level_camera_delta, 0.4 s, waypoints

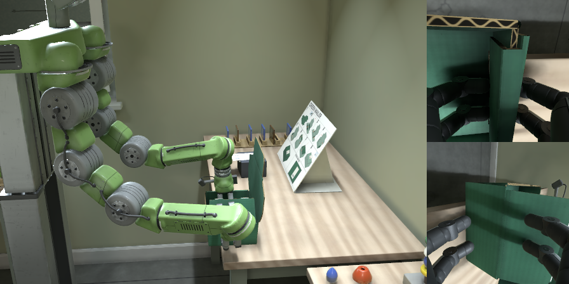R 29 736 1255, -9 54 84, -14 -84 53, 64, tips 18 -40 141, 18 40 142, -18 40 141, -18 -40 141. L 32 812 1520, 7 99 14, -6 -13 99, 6, tips 18 7 124, 18 -16 124, -18 -16 124, -18 6 128. Base. Camera 1599, -1 34 94, 100 2 0

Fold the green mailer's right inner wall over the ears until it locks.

R512499540482511498501t500500501i500500500m500502501r500500500 L496514501501500503494t500497500i500507498m500514496r500479487 B500500500
